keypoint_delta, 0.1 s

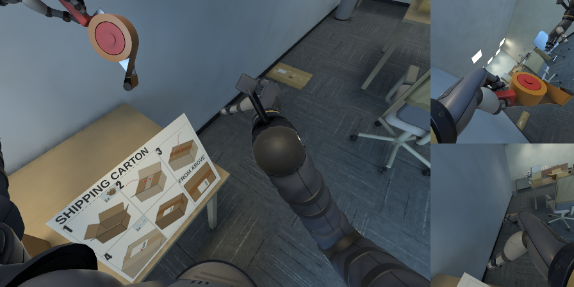R 65 306 374, -49 53 69, 72 -20 66, 96, tips 15 -12 123, 21 105 125, 4 107 125, -13 107 121, -28 104 102. L -337 189 546, 61 69 39, -74 67 -2, 16, tips 15 -28 125, 22 -60 125, 4 -59 126, -12 -57 121, -27 -57 109. Base. Head 12 53. Camera 694, 0 80 60, 100 0 0

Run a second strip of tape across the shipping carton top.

R500499497499500500499499500t499500500i500501499r499500501l499500499 L499498496512488501489508501t500460482i499517493m500504498r501506498l503505498 B529500502
